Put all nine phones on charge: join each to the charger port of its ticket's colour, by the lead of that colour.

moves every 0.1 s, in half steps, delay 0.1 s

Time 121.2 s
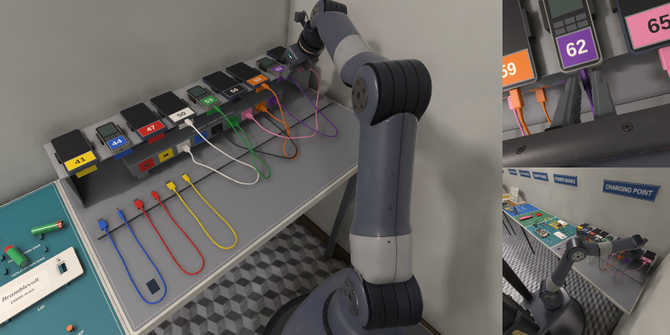C546 R523618456467586539578501563015e551565348

R501492494
R502478486
R492476471500500500509
R476486456
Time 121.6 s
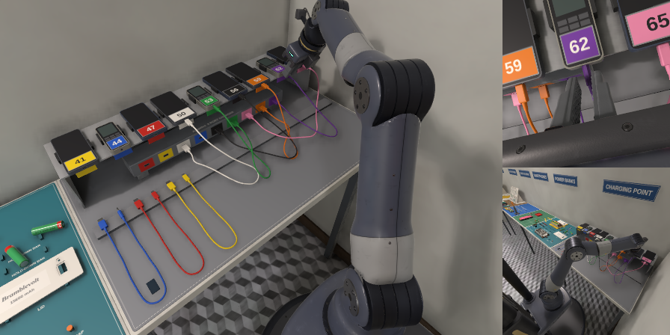C546 R523615454467586539578501563015e551564347

R458494441
R448500429
R442502421
R439502418
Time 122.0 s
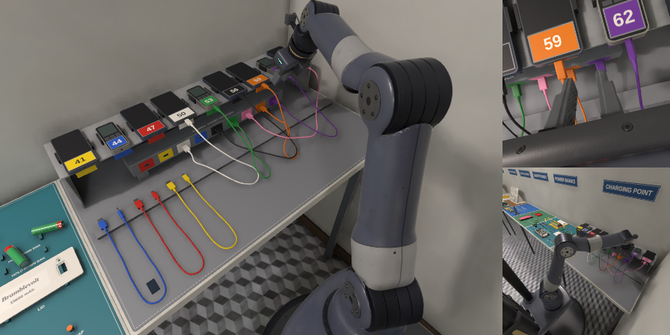C546 R513615440468586539578501563024e549558336

R439504418
R441506420
R438506419
R438506419501500502500
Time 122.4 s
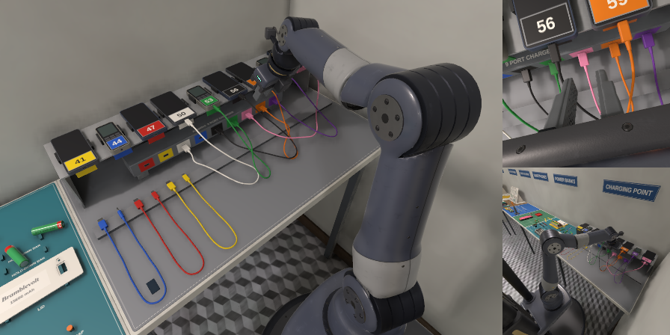C546 R502616424468586539578501563024e548553322

R438508419
R436508420
R437510422498500501500
R437510422
